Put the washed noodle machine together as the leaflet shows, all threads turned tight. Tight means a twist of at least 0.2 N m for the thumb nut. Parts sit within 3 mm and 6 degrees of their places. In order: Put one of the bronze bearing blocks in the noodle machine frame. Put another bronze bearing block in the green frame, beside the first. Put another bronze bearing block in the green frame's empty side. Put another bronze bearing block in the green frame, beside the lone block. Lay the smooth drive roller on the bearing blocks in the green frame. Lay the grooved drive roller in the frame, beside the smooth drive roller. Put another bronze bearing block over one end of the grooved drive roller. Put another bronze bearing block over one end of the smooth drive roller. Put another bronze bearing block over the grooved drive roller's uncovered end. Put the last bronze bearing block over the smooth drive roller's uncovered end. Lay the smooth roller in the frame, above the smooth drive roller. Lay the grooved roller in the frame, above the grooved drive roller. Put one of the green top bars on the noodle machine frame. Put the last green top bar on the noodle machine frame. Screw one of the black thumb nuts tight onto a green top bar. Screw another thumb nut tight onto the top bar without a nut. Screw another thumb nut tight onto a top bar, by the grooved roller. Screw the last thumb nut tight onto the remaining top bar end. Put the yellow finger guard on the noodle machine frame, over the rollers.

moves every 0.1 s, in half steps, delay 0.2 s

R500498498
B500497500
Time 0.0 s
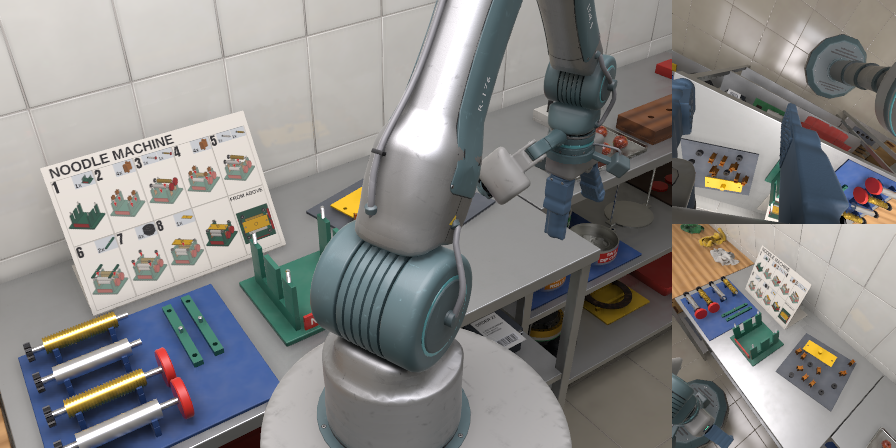C535 R576672480500600500427500431090e539534432

B499490500
R502498498 B498479500
B498468500
B497459500
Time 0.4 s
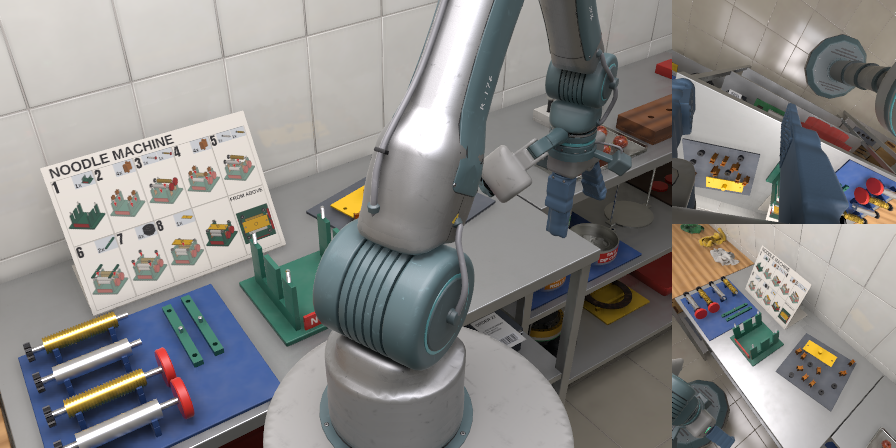C535 R577672481500600500427500431090e541534433

B496452500
B496446500
B496441500
B495438500
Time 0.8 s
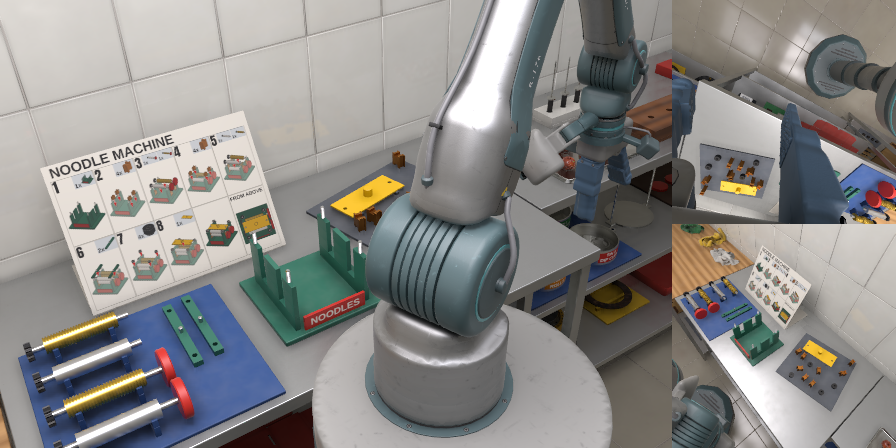C535 R593672494500600500427500431090e554534443

B495437500
B496438500
B496441499
B496446499
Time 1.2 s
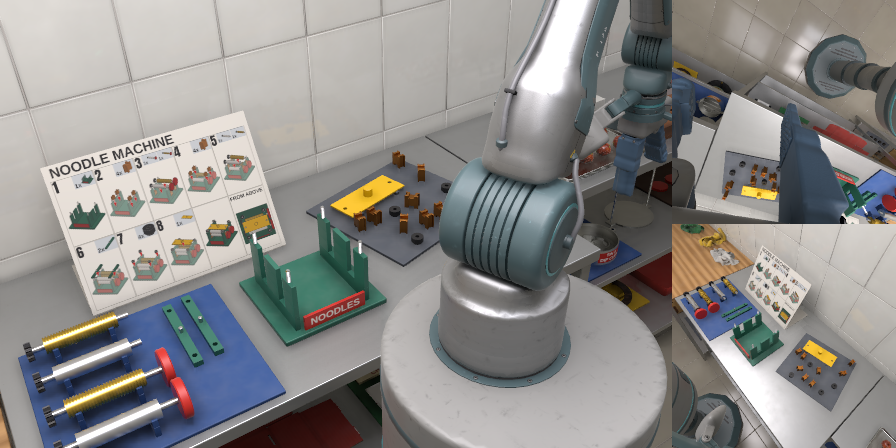C535 R614673511500600500427500431090e575534460

B496452500
B497460500
B498469500
B498480500
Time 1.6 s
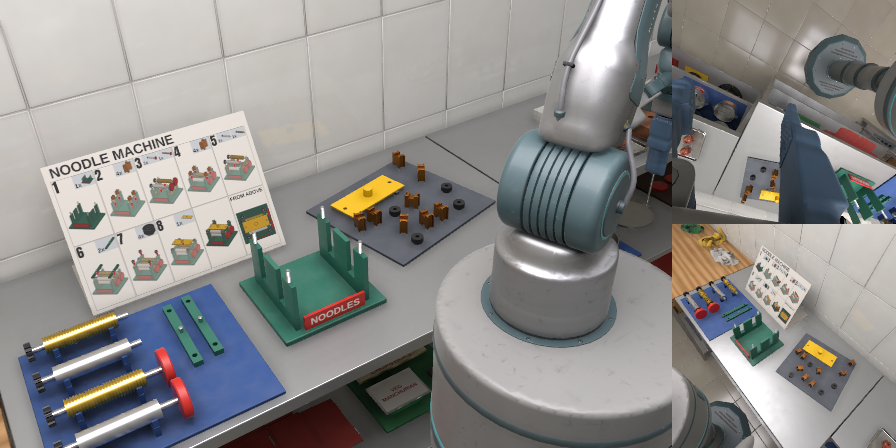C535 R632672525500600500427500432090e593534474

B499490500
hold
hold
hold
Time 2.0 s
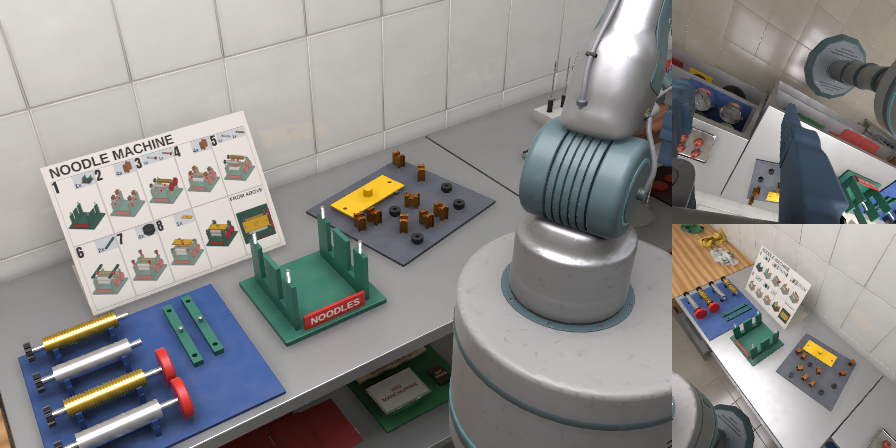C535 R638672529500600500427500432090e600534480

hold
hold
hold
hold
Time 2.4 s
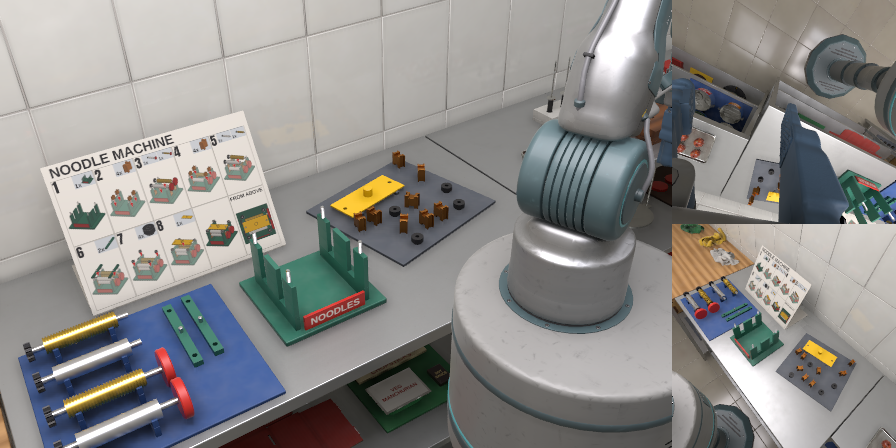C535 R638672529500600500427500432090e600534481

R481486508500502500460
R461476520500502500460
R432470536500504500460
R410472550500506500460
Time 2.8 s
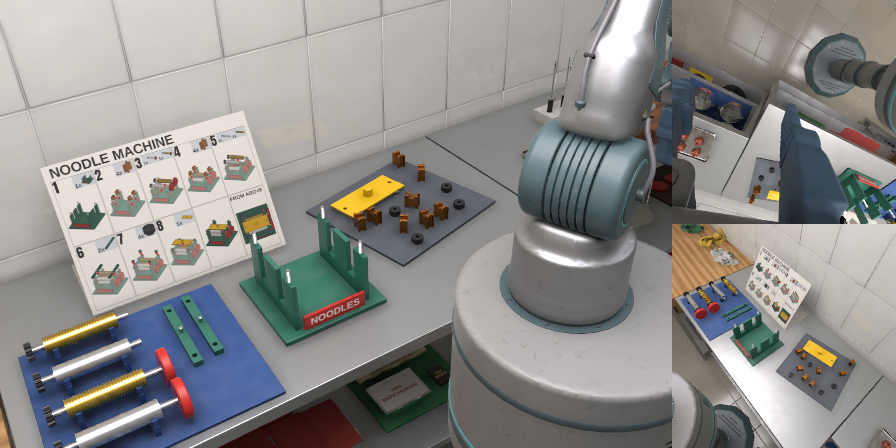C535 R635671531500600500426500432086e599534481

R398476559500506500477
R394480560502506500500
R394482560502506502500
R393484558502508502500
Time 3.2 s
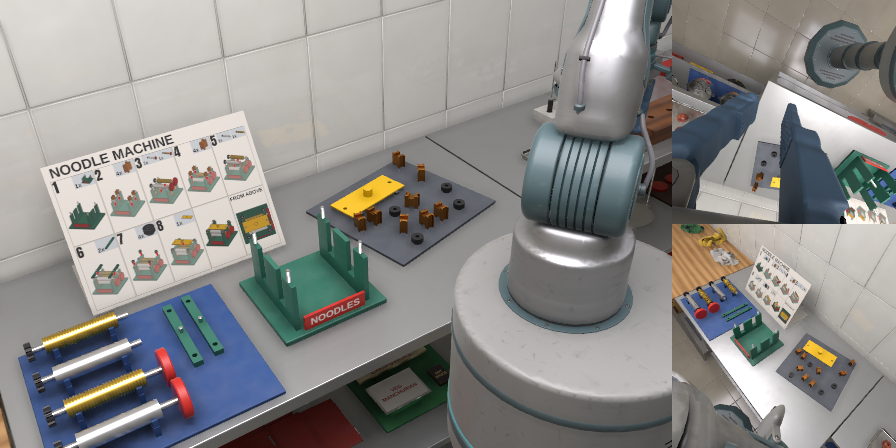C535 R616666542501600499424500435028e590532482

R394486560500508502500
R394486560500508502500
R394488562502508502500
R392490560503508504500
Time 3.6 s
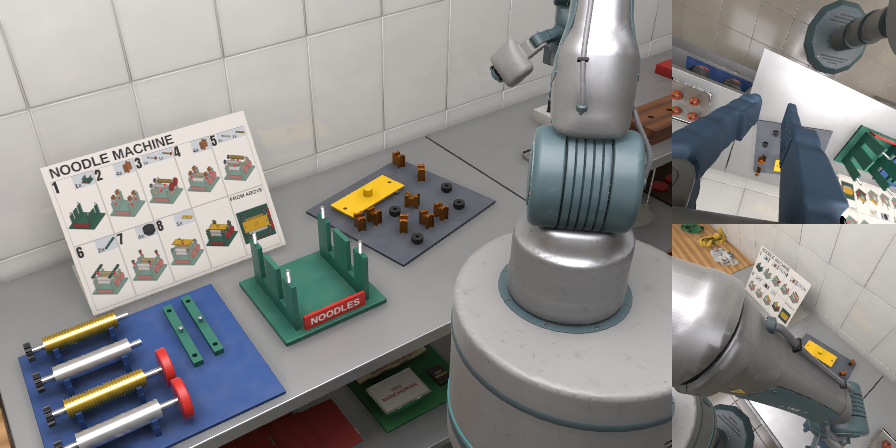C535 R593663556501600499420500440028e579532487

R392490560503508504500
R394492560500506502500
R394494560500506502500
R397498557502506502500
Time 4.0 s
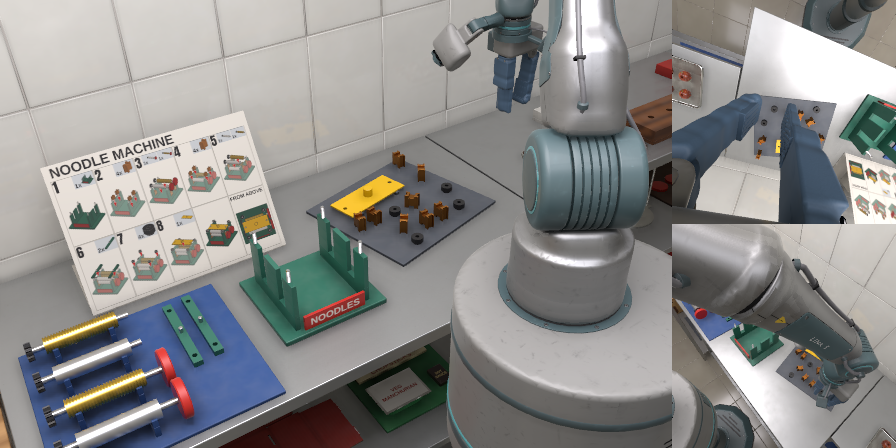C535 R569661569501600500417500445028e570535494

R414500548502506502500
R434502538
R454506525
R471508516
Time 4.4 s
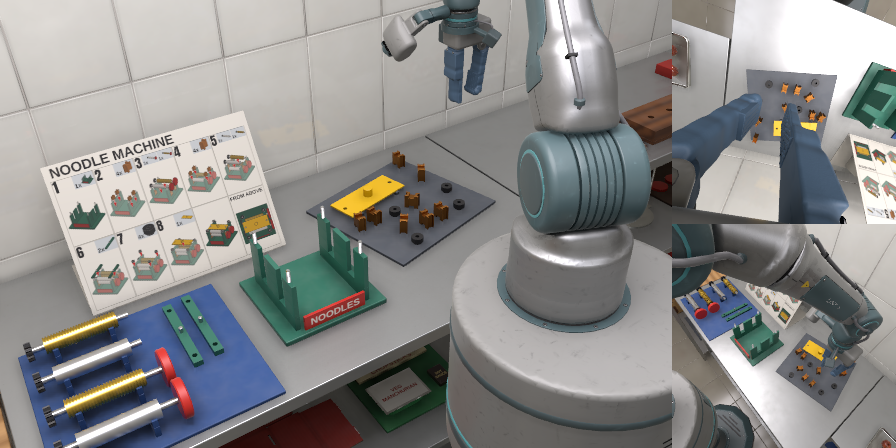C535 R549661581501600500414500449028e560541501

R485506505
R494500501
hold
hold
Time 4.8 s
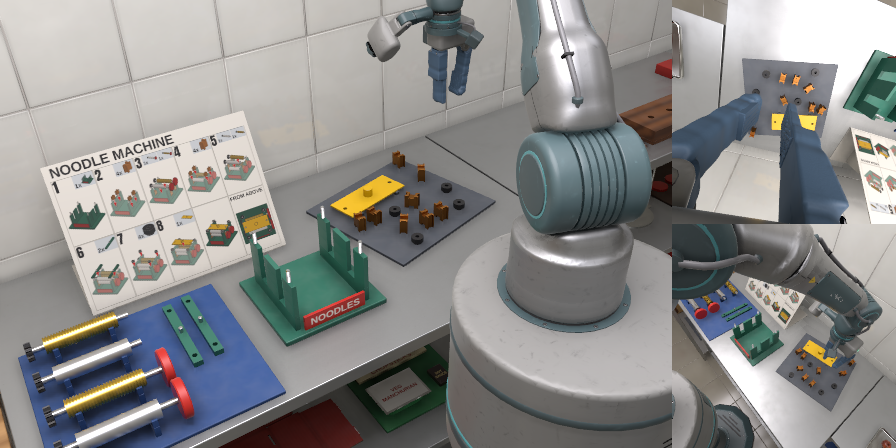C535 R543663584500600500414500449028e557545505

hold
hold
R501496494
R500494492
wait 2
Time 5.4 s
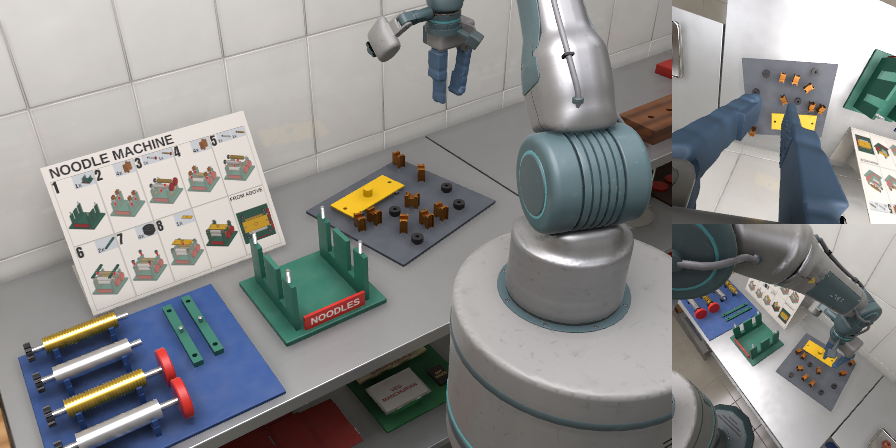C535 R543663584500600500414500448028e557545505

hold
R500500498
R500508498e499514504
R501520496e499528504
R501532496e498540502
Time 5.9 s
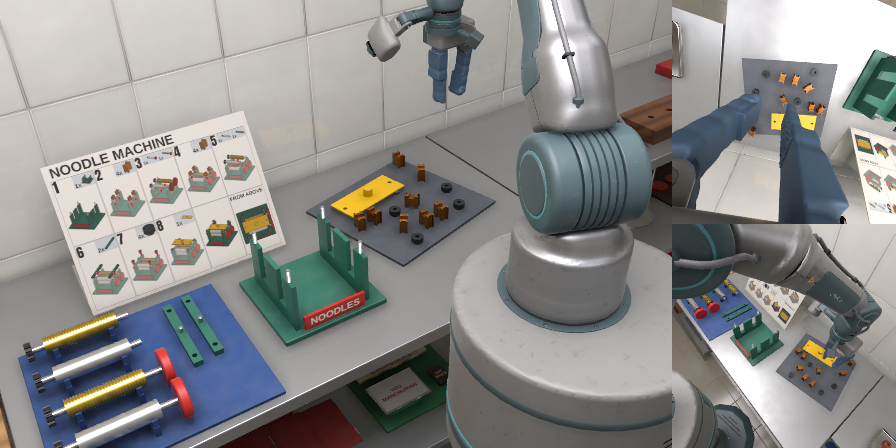C535 R543663584500600500414500448028e557545505

R499542496e499546504
R499550496e498550509
R499546496e497548507
R500540498e499546504
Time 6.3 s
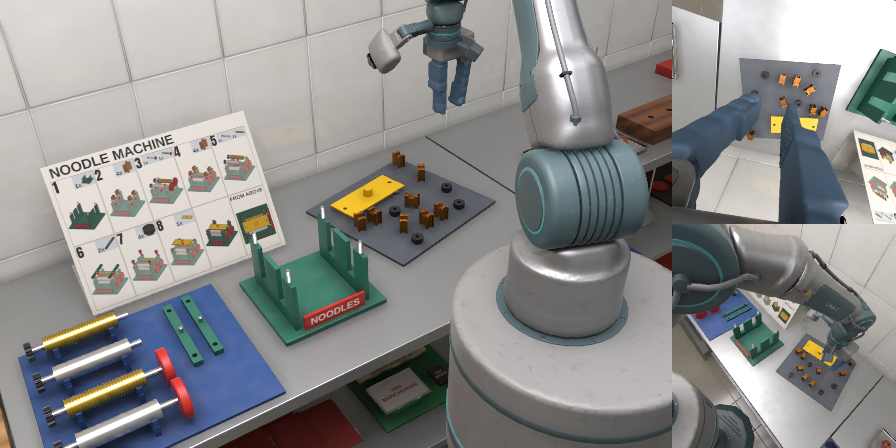C535 R544670584500600500414500448028e557552505

R502536498e498544502
R501538496e499544504
R499536496e498542502
R499536496e498544502
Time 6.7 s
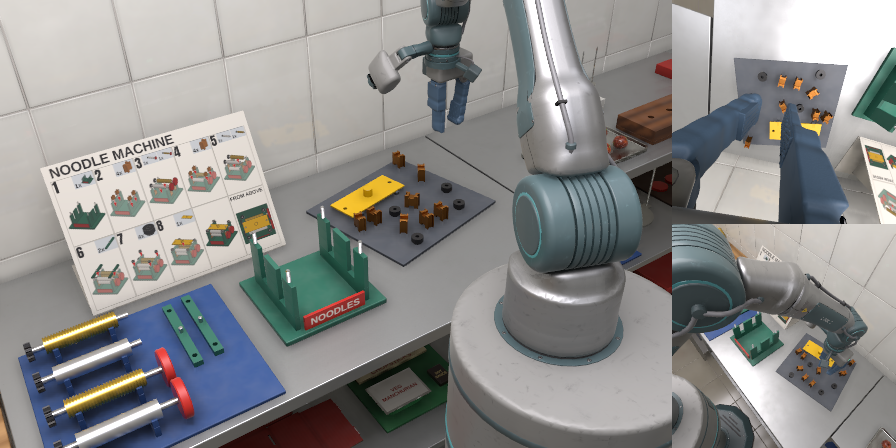C535 R544680584500600500414500448028e557561506

R500540498e499546504
R500540498e499546504
R500538498e499544504
R501536496e498542502
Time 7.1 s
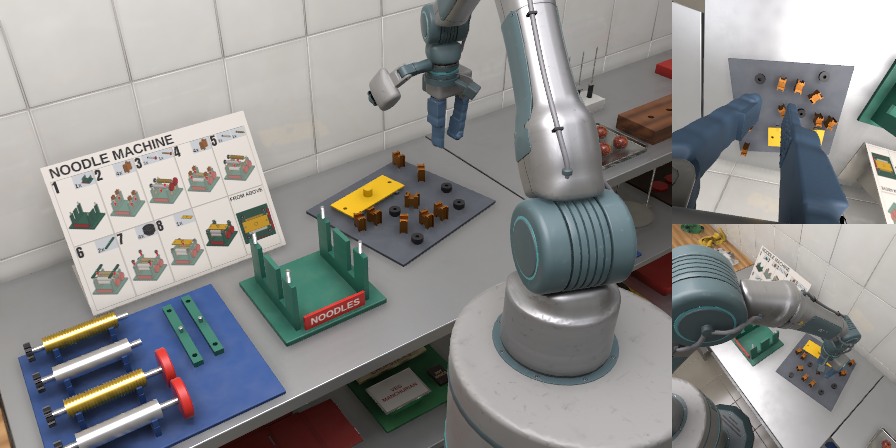C535 R543689584500600500414500448028e557570506

R501534496e498542502
R499534496e498544502
R500530498e498542500
R500520498e500534498
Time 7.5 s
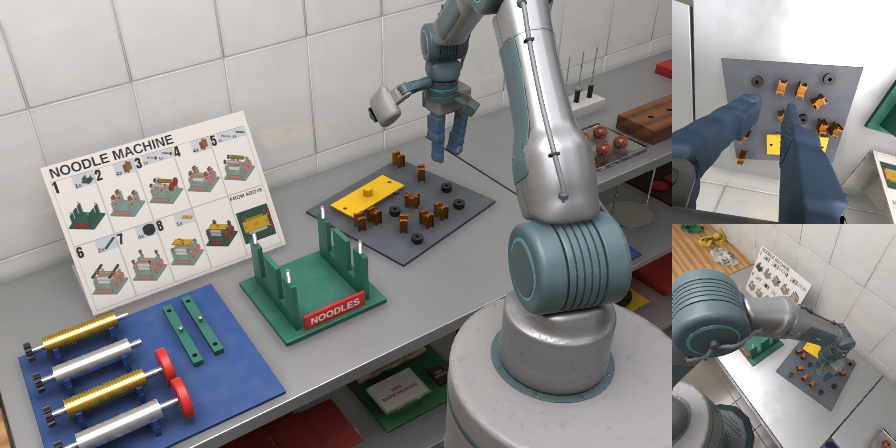C535 R544698584500600500414500448028e557579506

hold
hold
hold
hold
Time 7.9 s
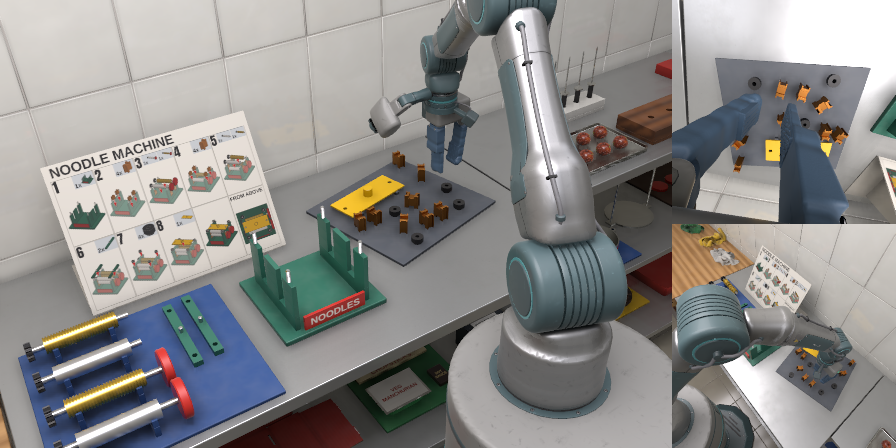C535 R544703584500600500414500448028e557585505

hold
R499526494
R498556492
R496578493
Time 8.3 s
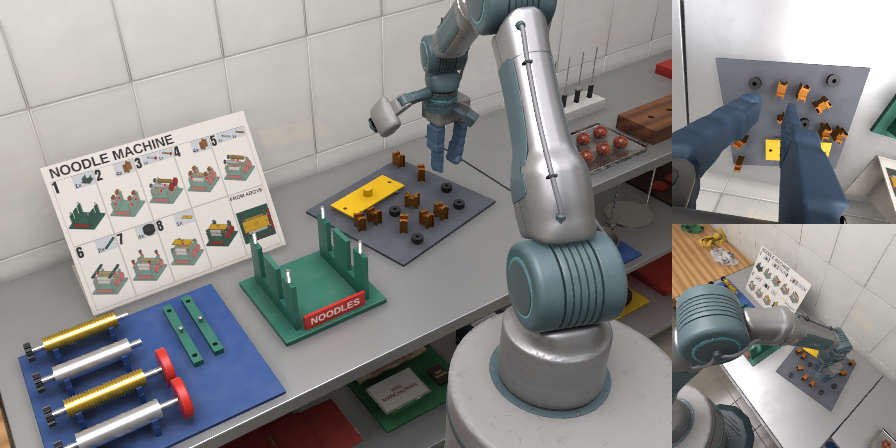C535 R543703584500600500414500448028e557585505

R496580493500498500500
R498564492
R501542494
R501520496
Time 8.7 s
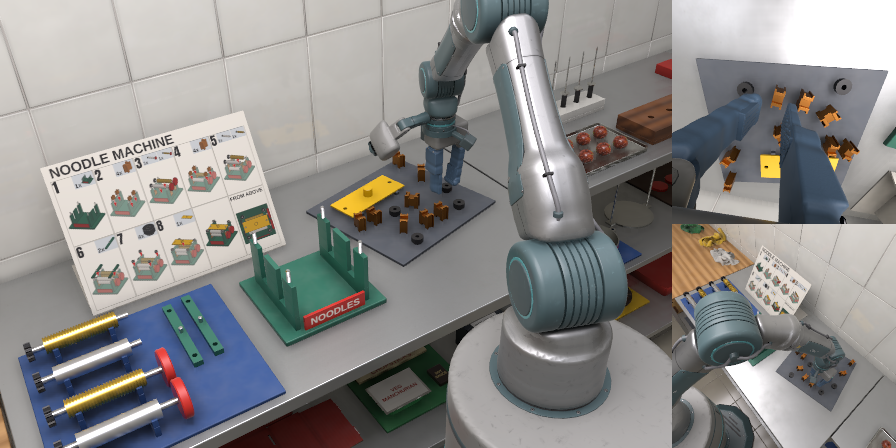C535 R543718583500600500415500448028e555591511

hold
hold
R499496496
hold
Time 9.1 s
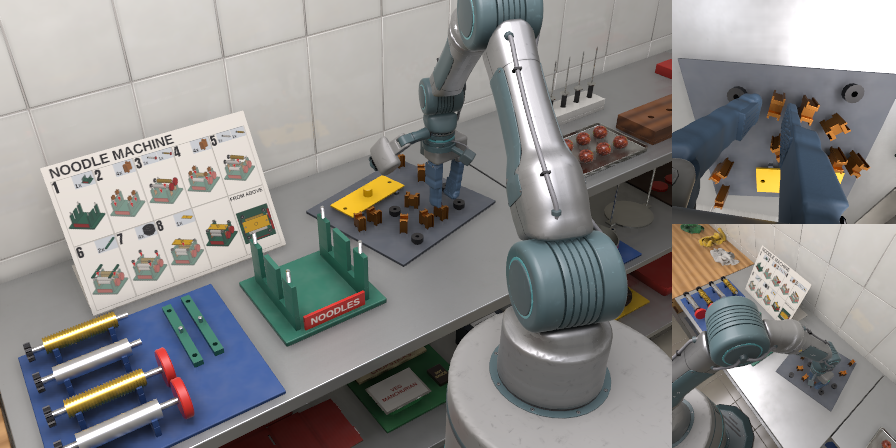C535 R543724583500600500415500448028e555594514

hold
R500512498
R500526498
R500532498
R502528498502498500500
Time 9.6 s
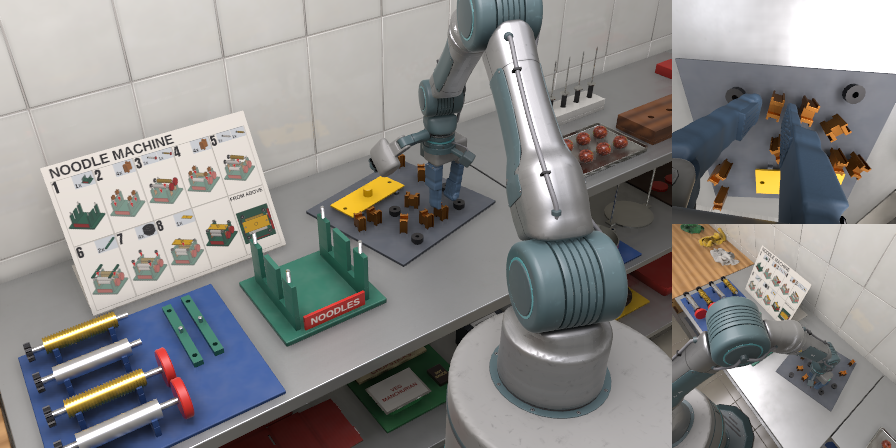C535 R543725582500600500415500448028e555594514

R504516499
hold
R502498500
hold
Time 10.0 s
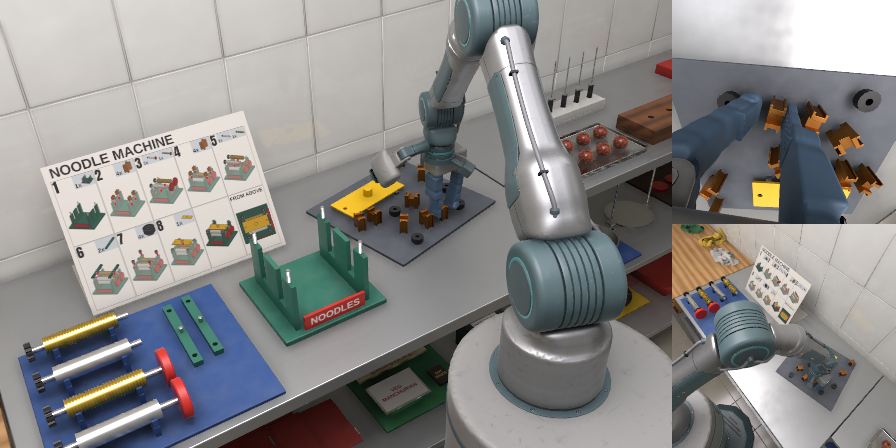C535 R543731583500600500415500447028e554598517

hold
hold
R499498496500500500472
hold
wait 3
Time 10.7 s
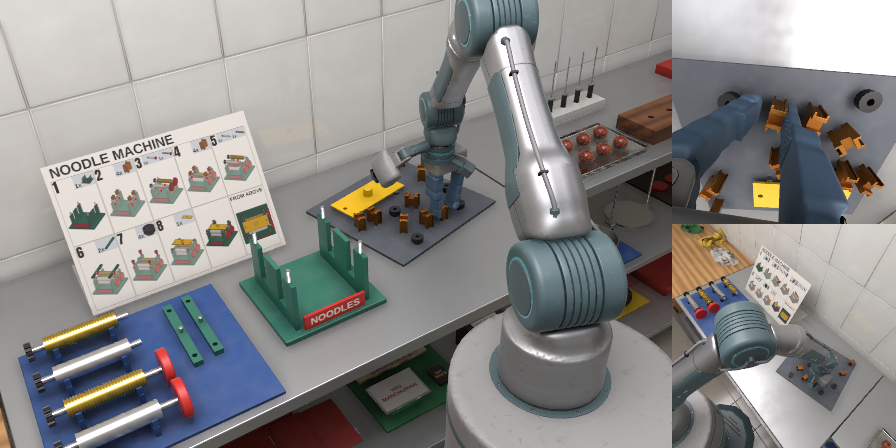C535 R543732583500600500415500447025e555598517

hold
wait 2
R499474496
R493448493
R476424480
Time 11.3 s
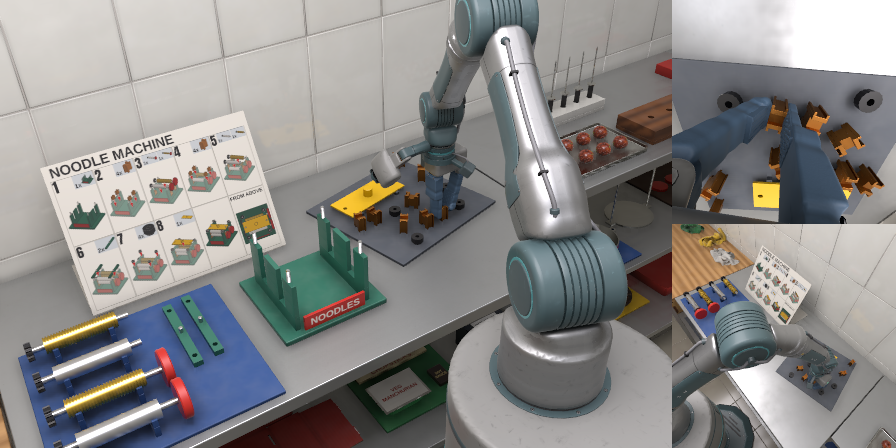C535 R543732583500600500415500447017e555598517

R459414467
R441414461500500500500
R434426454
R427436449
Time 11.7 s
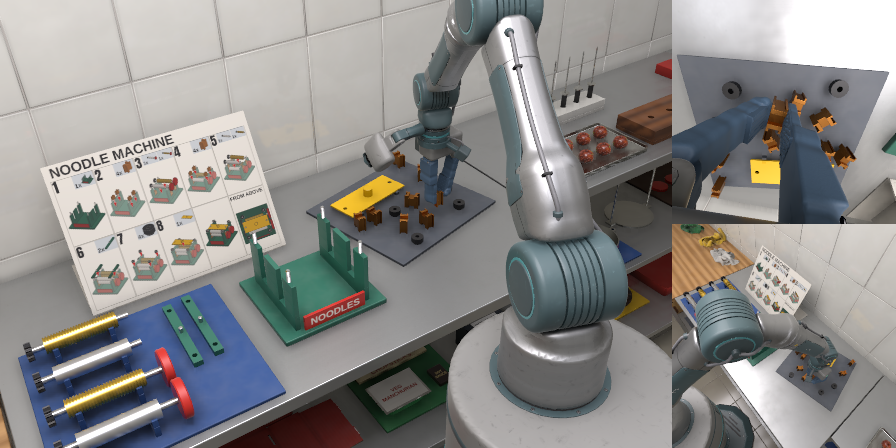C535 R539718579500600501415501447017e553589509

R422442446
R420446445
R419450443498502502500
R417456443
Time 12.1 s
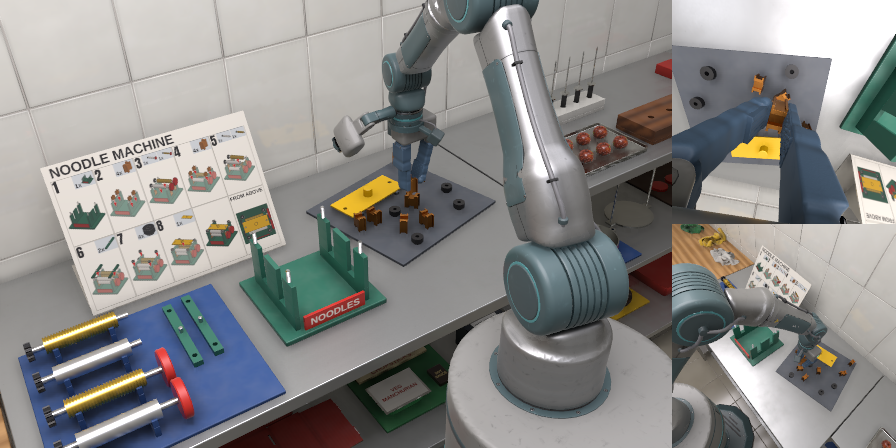C535 R523704569500600501415501447017e548580497

R415460441
R413464440500500500500
R413466440
R413470440
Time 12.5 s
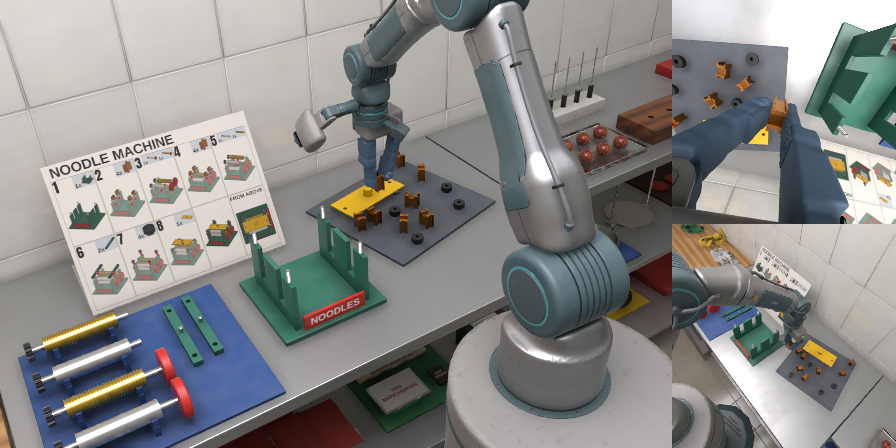C535 R507695559500600500415500448017e542575487

R411476440
R411482440
R411488440
R410496438
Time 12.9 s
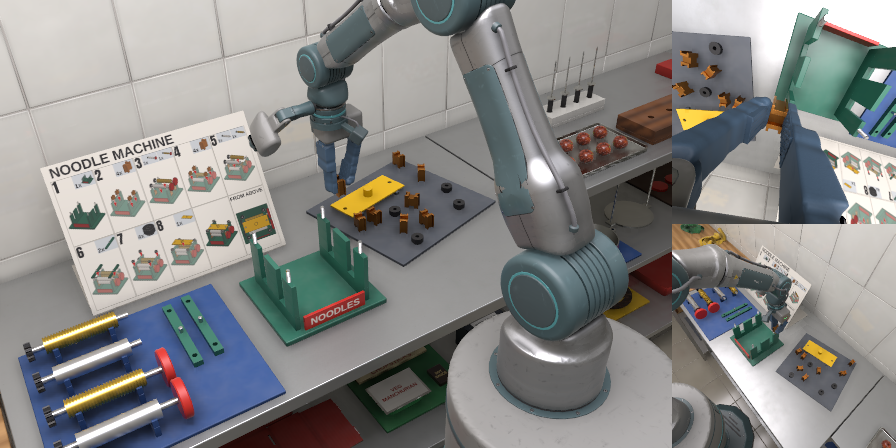C535 R486688545501600501415501448017e536574479

R413504440498502502500
R415518441
R420532447
R439546459
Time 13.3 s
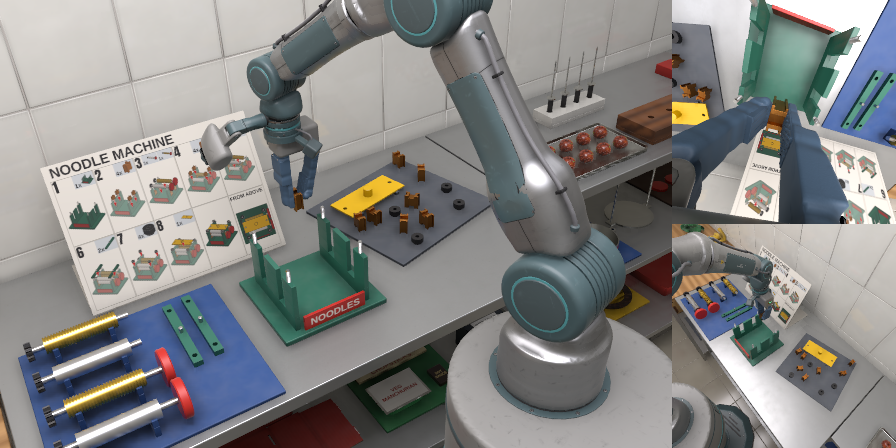C535 R466688532501600501414501449017e527575475

R462550473
R483544487
R495534495
R502518498
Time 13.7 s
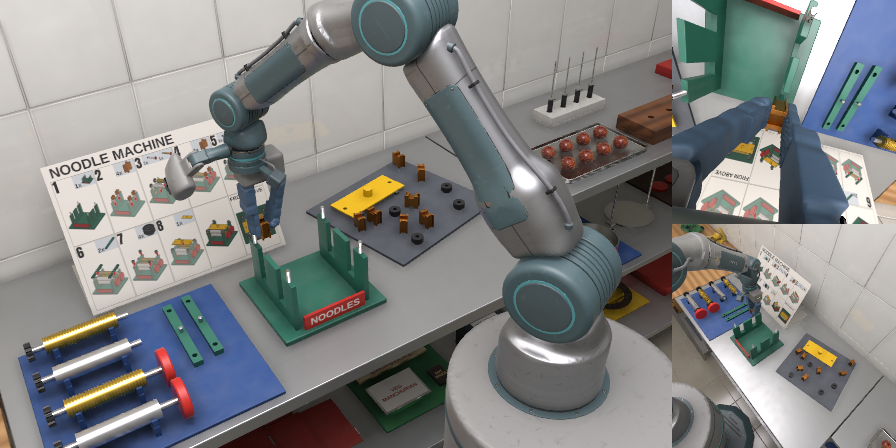C535 R452697522500600500414500449017e517580475

R502504500
hold
hold
hold
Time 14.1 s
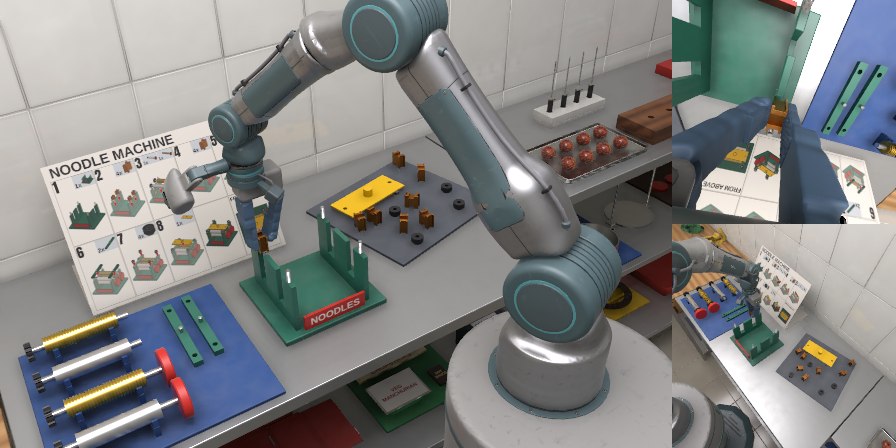C535 R451702522500600500414500449017e515582476

hold
R504496501
hold
R504496501
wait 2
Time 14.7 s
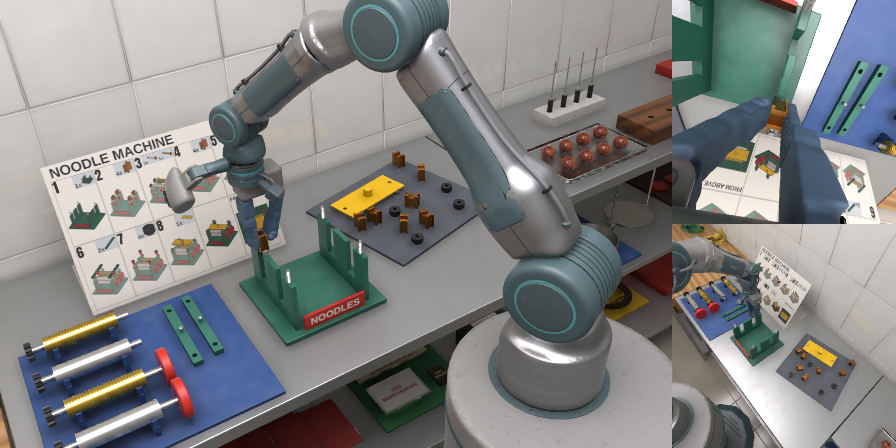C535 R451702522500600500414500449017e515582476

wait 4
R502502498
R503508495
R503510495
R504508497
R502506500
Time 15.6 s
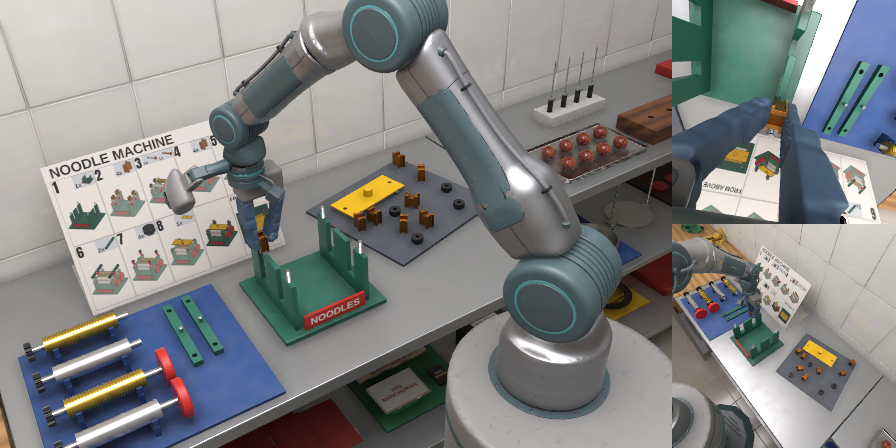C535 R451703522500600500414500449017e515582476

R502504500
R502502500
hold
hold
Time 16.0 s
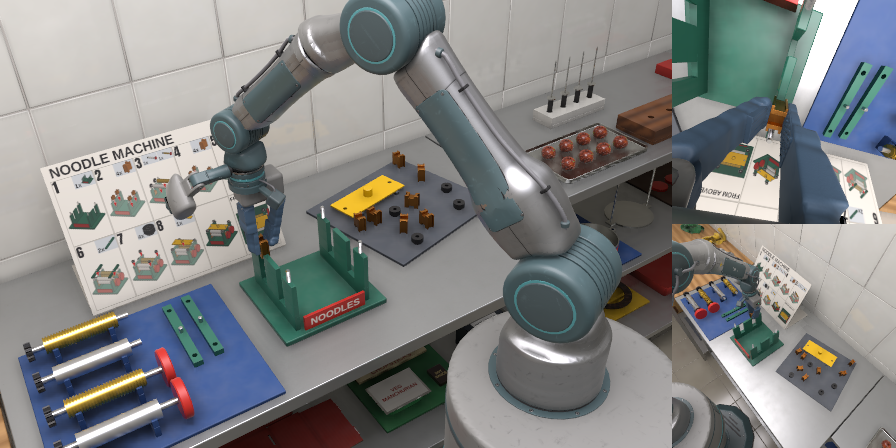C535 R452705522500600500414500449017e514583477

hold
R502522500
R502548500
R502566500
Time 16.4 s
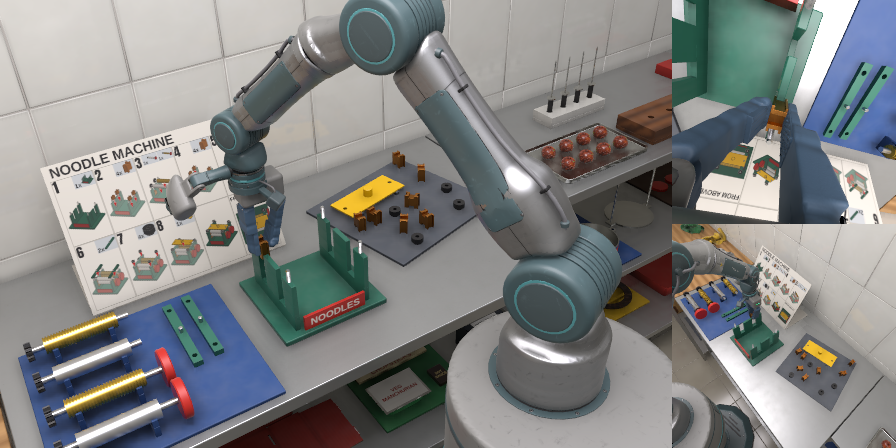C535 R452706522500600500414500449017e514583477

R502564500
R502546500500500500500
R502526500
R502510500
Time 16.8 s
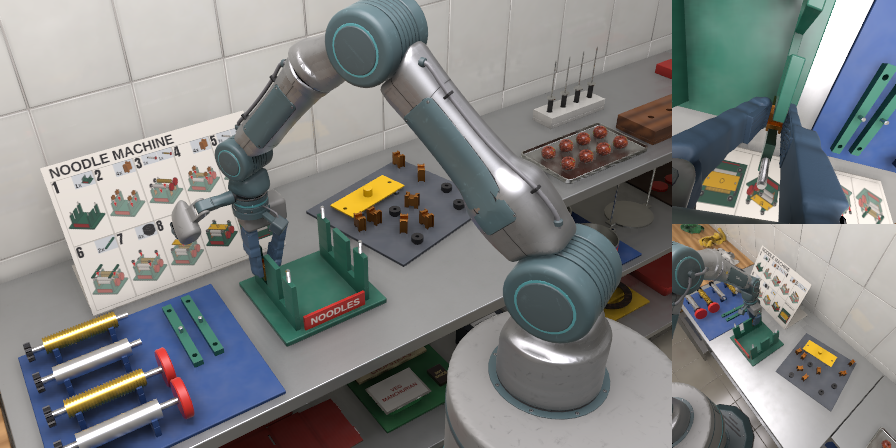C535 R452720522500600500414500449017e509589480

hold
hold
R502500500500500500510
R502500500500500500507
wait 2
